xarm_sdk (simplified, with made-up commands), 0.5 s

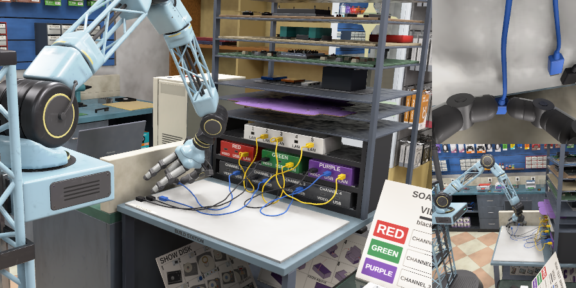R 685 242 55, -4 54 -84, -98 12 13, 9, tips 0 -19 158, 30 109 168, 0 13 160, -30 109 169. Base. Camera -443 -998 579, 71 67 -23, 69 -72 3
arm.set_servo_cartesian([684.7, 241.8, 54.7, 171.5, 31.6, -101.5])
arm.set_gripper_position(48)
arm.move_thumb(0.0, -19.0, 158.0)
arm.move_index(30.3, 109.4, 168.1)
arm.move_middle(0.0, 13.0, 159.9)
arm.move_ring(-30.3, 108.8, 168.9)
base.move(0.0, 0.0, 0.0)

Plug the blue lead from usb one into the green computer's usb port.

arm.set_servo_cartesian([677.7, 190.2, 128.6, 172.5, 32.0, -118.7])
arm.set_gripper_position(0)
arm.move_thumb(0.0, -9.0, 153.1)
arm.move_index(30.3, 96.4, 175.5)
arm.move_middle(0.0, -2.1, 151.9)
arm.move_ring(-30.3, 96.8, 174.9)
